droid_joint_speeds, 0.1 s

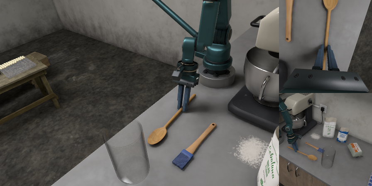R joints -18 19 142 -14 6 -161, 245 34 925, 23 5 -97, 22 -97 0, 11. Camera 664 437 1447, -42 -68 -60, -79 60 -14

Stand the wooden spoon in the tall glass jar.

[0.01, -0.12, -0.09, 0.31, 0.13, -0.13, 1.00]
